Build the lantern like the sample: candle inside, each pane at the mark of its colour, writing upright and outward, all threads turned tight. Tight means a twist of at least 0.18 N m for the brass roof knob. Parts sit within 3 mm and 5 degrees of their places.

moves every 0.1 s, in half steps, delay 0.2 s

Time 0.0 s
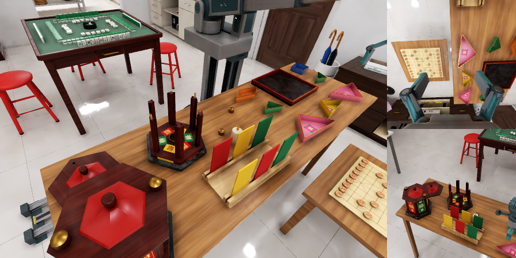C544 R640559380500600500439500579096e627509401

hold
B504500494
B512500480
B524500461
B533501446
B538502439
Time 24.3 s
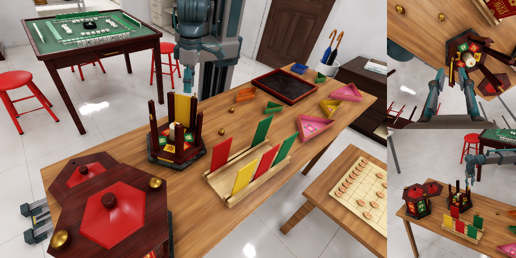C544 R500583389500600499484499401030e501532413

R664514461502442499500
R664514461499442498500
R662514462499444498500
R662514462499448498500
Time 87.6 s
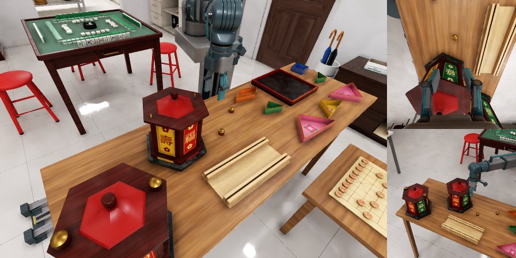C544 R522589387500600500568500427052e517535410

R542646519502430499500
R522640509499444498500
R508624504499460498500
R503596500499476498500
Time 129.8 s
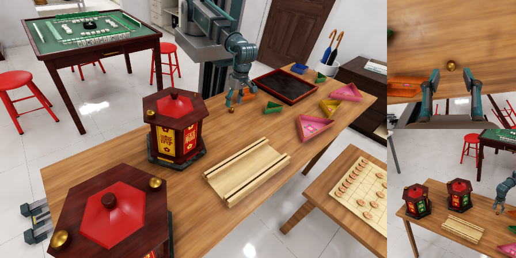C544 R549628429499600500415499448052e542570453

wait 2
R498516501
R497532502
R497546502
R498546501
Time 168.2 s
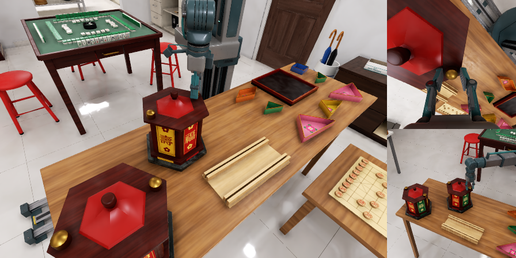C544 R503588387500600501517499599038e504535412

R499384536500500500540
R501380562500500500538
R501394584
R500416593
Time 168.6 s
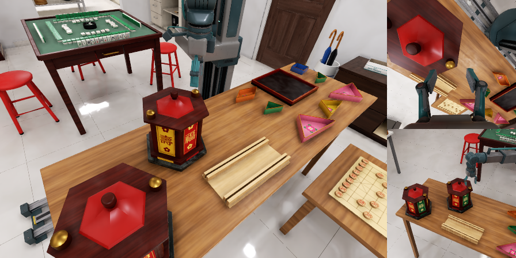C544 R504574389500600500517500599071e504523413

R499442581
R499462561
R499478536
hold
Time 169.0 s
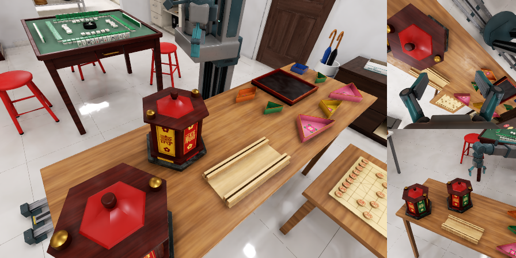C544 R504558403500600500517500599096e504510426

hold
hold
hold
hold
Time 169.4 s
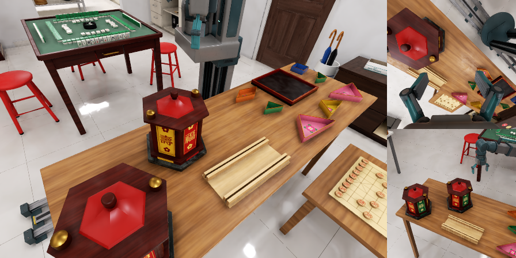C544 R504556407500600500517500599096e504508430

hold
hold
hold
hold
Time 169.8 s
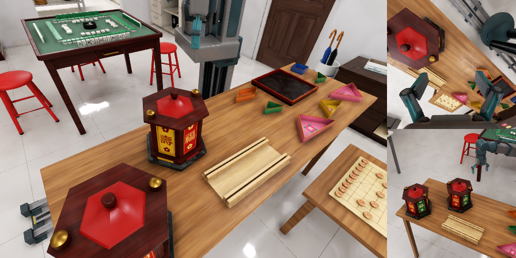C544 R504556407500600500517500599096e504508430

hold
hold
hold
hold
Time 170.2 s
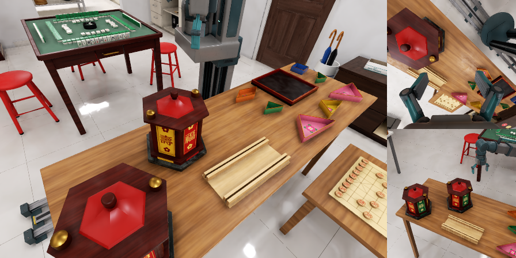C544 R504556407500600500517500599096e504508430

done
